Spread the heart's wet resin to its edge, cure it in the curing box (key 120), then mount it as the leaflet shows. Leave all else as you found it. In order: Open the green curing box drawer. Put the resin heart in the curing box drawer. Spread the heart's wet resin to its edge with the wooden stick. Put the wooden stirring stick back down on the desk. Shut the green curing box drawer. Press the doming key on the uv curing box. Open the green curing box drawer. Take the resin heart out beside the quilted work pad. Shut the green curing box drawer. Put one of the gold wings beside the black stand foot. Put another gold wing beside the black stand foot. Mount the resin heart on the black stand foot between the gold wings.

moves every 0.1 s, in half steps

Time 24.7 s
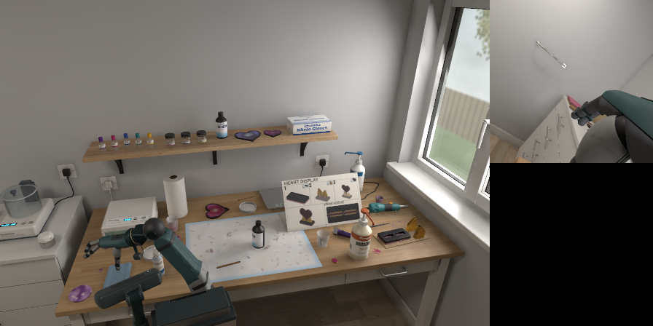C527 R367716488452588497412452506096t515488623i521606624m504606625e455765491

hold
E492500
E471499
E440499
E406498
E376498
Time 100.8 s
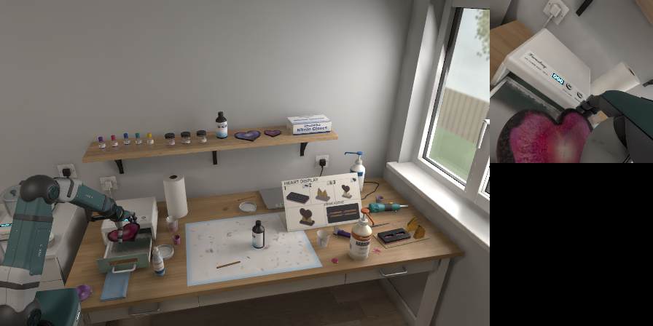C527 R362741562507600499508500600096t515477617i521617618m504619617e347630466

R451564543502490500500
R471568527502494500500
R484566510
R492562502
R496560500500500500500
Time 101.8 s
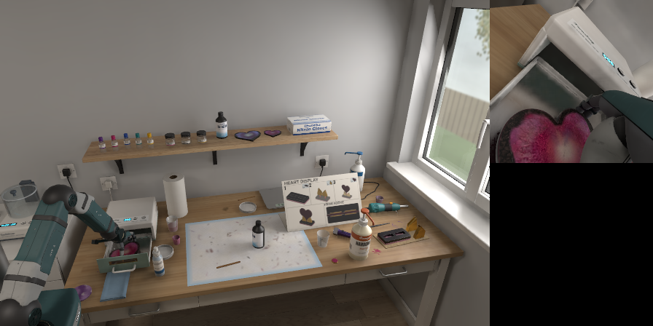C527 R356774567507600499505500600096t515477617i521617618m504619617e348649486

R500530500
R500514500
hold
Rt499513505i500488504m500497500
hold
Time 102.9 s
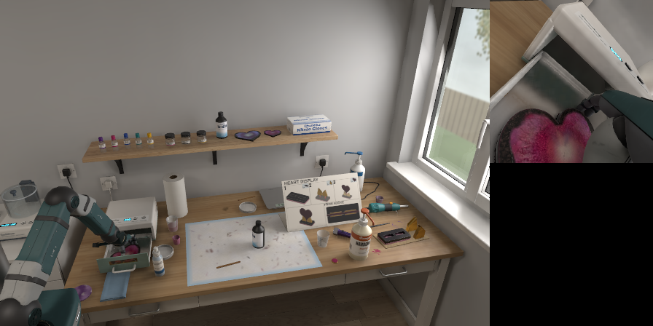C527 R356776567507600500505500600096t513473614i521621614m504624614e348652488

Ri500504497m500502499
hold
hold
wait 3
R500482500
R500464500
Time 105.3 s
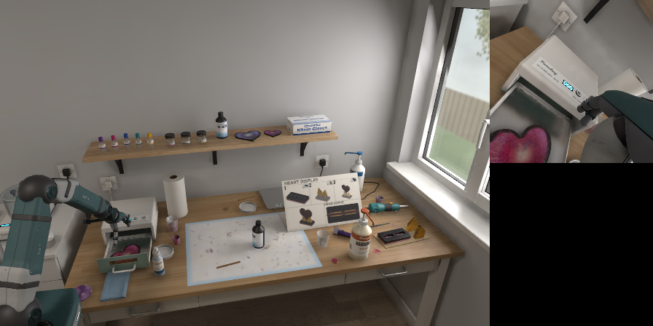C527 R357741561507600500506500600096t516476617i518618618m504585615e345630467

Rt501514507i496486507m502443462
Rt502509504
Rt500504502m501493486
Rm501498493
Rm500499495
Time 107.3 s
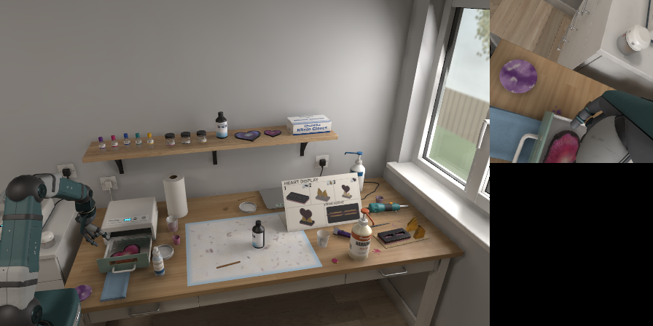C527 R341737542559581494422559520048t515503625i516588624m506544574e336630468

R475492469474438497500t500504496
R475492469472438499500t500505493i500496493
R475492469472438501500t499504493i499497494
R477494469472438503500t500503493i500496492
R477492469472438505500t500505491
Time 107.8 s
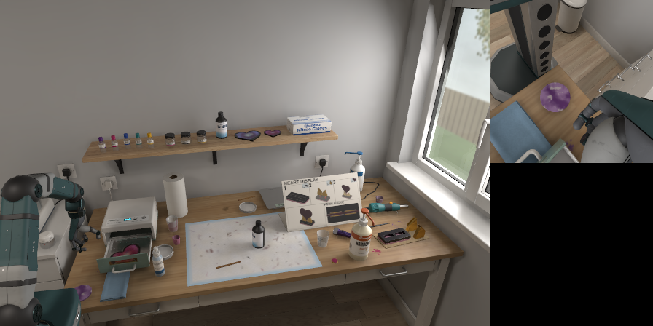C527 R335735535558581508426556462037t515510615i515581612m506544574e333631469

R477492469472440507500t500504498i500498500m500500499
R477492469470440509500t500502496i501497496m501500500
R479492469470440513500t501504495i501495496m500500501
R479492471470440515500m500500501
R477490471468442517500t500503496i500497499
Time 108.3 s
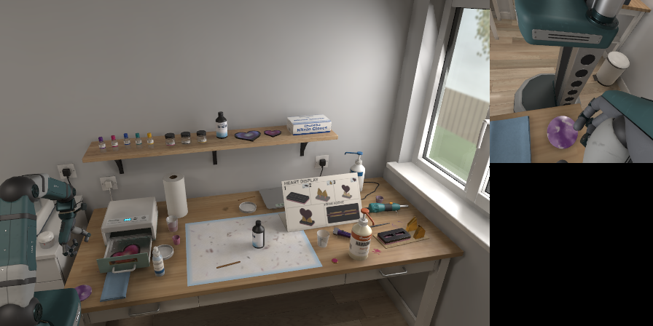C527 R328733527542590514455534417028t516516607i517576608m506544575e329632470

R477490471469444519500t500504499i500496500
R479492473469446521500t500505499i500495500
R481492473469448523500t501505500i501495500
R483494476471456521500i501496500
R485494482478468517500
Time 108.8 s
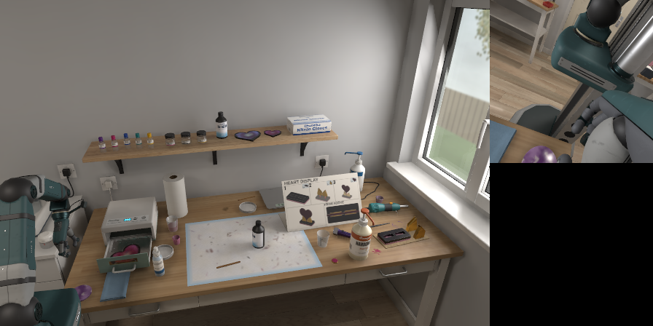C527 R322731520520598503494504400019t517522607i517569608m506544575e326634472

R492498490486480510500t500502500
Rt500503500
R500500498t500500499i500498499m500500499
Rt500502500i499499500
Rt500502499i500497499
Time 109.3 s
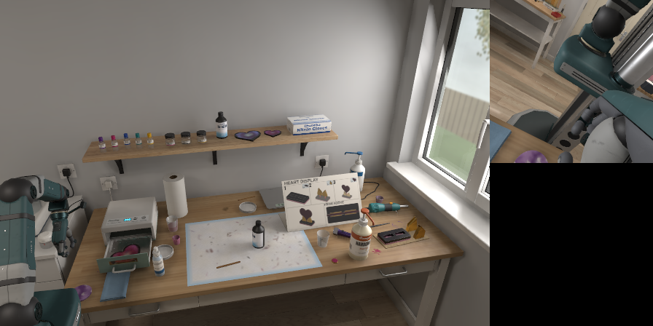C527 R321731519517599500500500400016t517525606i517567607m506544574e325635472

R500500500t500501500i500501500
hold
Ri500501501 B503500500
B509500501
B517500502
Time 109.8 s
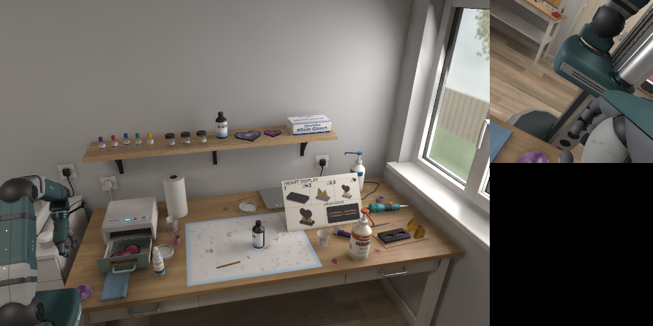C527 R323731519517598500500500400015t517526606i517568608m506543574e327635473

B525500503
B532500504
B538500505
B544500507
B550500508
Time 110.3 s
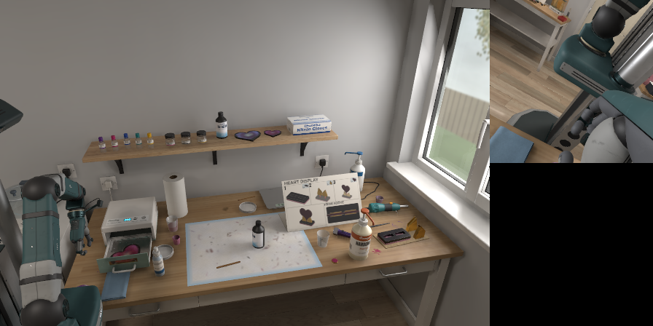C527 R340731521517598501501500400015t517526606i517568608m506543574e343635475

B556501508
B561501508
B565501508
B569500507
B572500508
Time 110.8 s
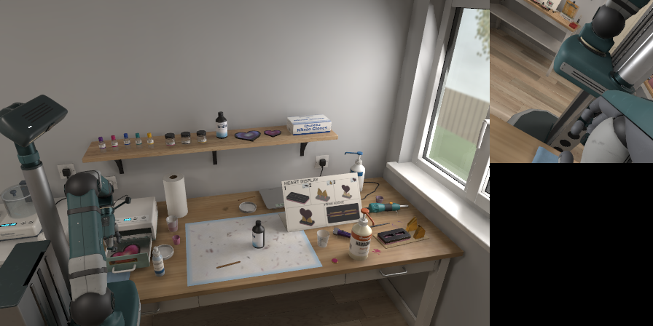C527 R369731526517598501504500400015t517526606i517568608m506543574e372635479

B574501510
B575501512
B577501510
B577501509
B577501510
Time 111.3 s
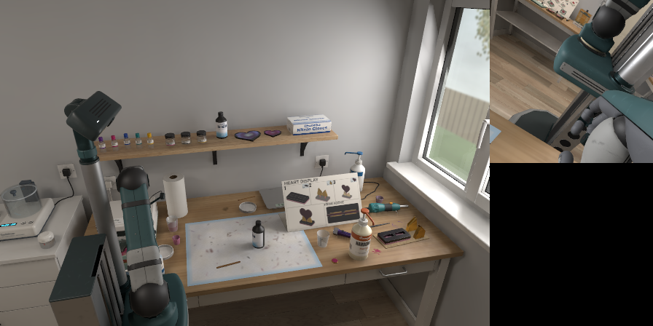C527 R404731532517599502508500400015t517526606i517568608m506543574e408635486

B575501509
B574501509
B571500508
B568500508
B564500509
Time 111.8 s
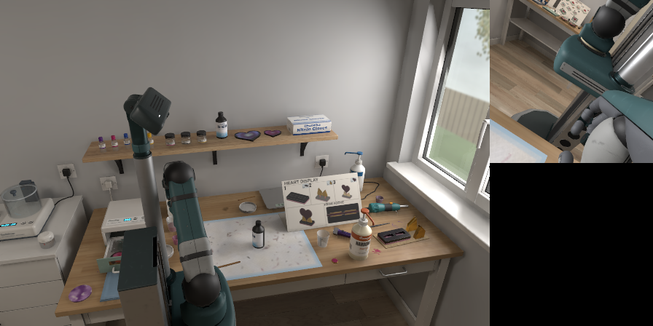C527 R437731540517599502511500401015t517526606i517568608m506543574e443635493

B560501510
B554500508
B548500506
B542500505
B537500505
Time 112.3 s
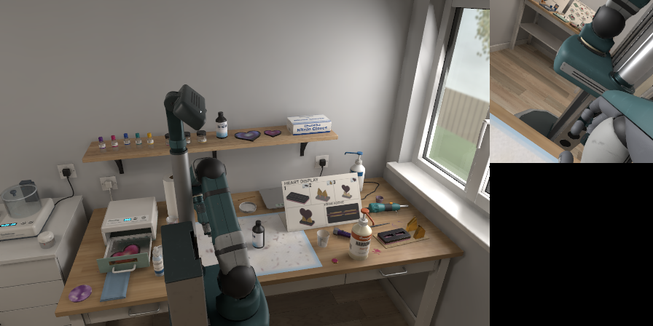C527 R459731545517599503513500401015t517526606i517568608m506543574e468635500

B530500504
B523500503
B515500503
B508500501
hold
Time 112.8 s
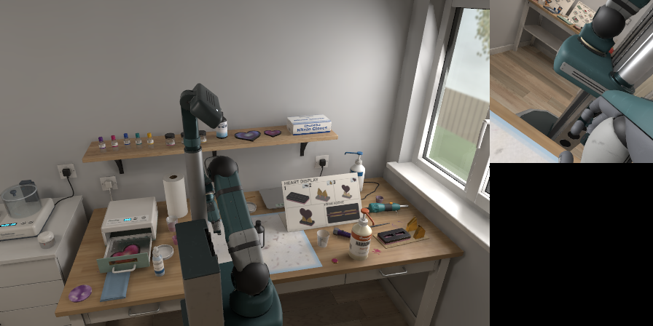C527 R467731548517599503514500401015t517526606i517568608m506543574e478635502

hold
R500502500
R502518500
R504538500
R506564503
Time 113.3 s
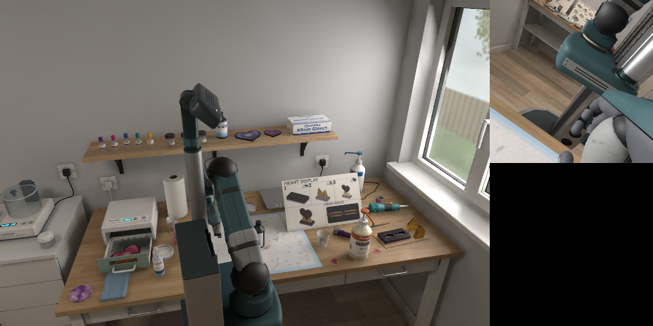C527 R467736548517599503514500401015t517526606i517568608m506543574e477636504

R508582503500502500500
R508594503
R508596503
R507596505502502502500
R507596505
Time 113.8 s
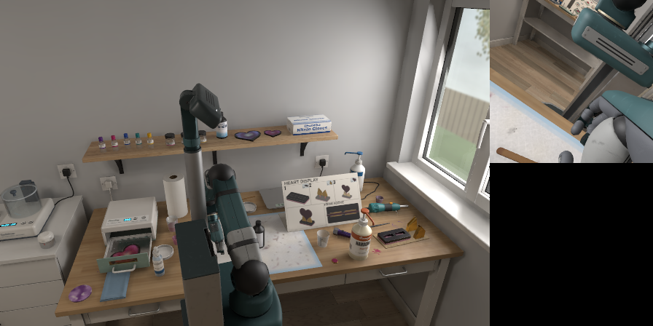C527 R469761549516599502512500401015t517526606i517568608m506543574e475648514

R508594503
R508588503
R506570503
R504550502500500500500
R502526500
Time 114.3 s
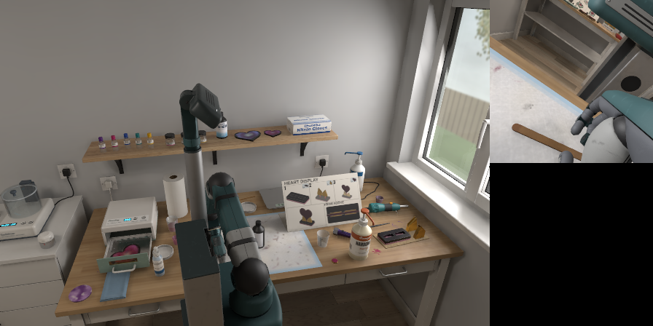C527 R470779550516599501512500401015t517526606i517568608m506543574e474660521

hold
R500498500502500500500
R500498500
hold
R502506498
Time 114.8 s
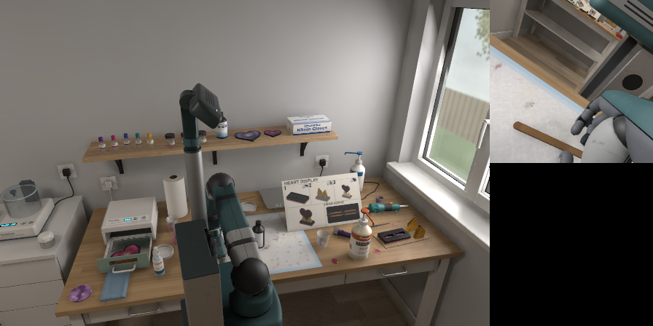C527 R470780550516599502511500401015t517526606i517568608m506543574e474661522

R504512497500498502500
R504518498
R502516500
R500510500
hold
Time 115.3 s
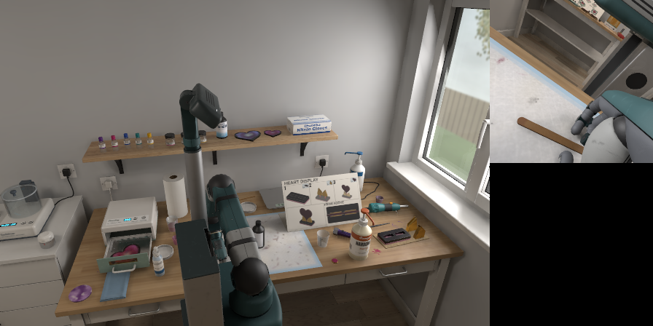C527 R471783549515599502512500401015t517525606i517568608m506543574e474663523

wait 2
R500502500
Ri499501500
hold
Rt500501501
hold
R500500498t500501500i500499500
Rt500503499i500497499m500500498
Ri500496499m500500497
R500502500t500503499m500500497
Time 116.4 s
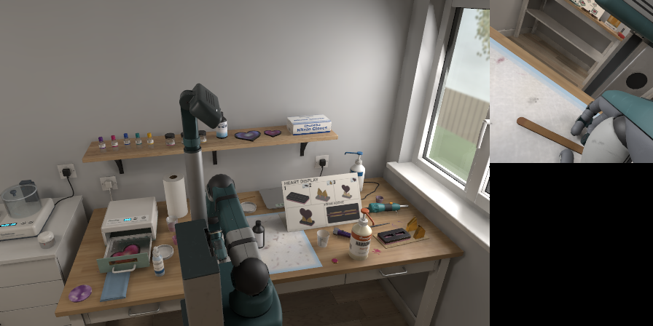C527 R471783549515599502512500401012t517528606i518566607m506544572e474663523

Ri500498500m500500497
Rt500502500i500498500m500500497
Rm500500497
Rt500502500i500498500m500500497
Ri500498500m500500497
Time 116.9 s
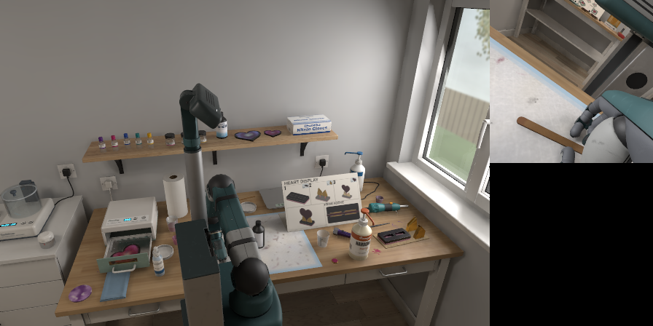C527 R471783549515599502512500401008t517531605i518563607m506544567e474663523

R500502500t501503500i500498500
Ri500498500m500501498
Ri500498500
Rt500502500i500498500
Rt500502500i500498500
Rt500502500
Rt500502500i500498500
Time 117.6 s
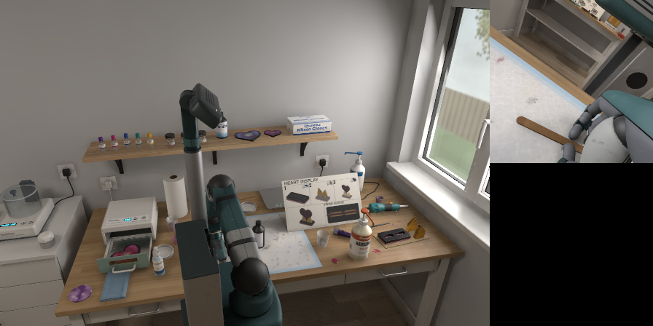C527 R471783549515599502512500401002t518534605i518559606m506545564e474663523

Rt500502500
Rt500502500i500498500
Rt500503500
hold
Ri500498500
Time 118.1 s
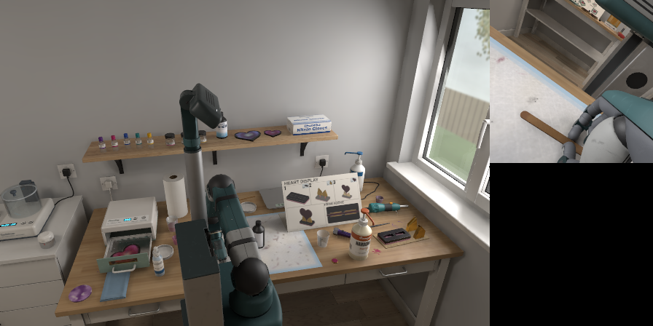C527 R471783549515599502512500401000t518536606i519557607m506545564e474663523

Rt500502499
hold
Rt500503499
hold
R500498500
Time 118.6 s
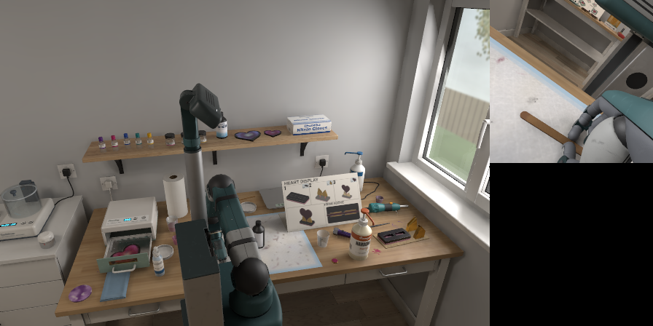C527 R471783549515599502512500401000t518536606i519557607m506545564e474663523

R500496500
R500490498
R500482498i500497499
R500474500
R500466500
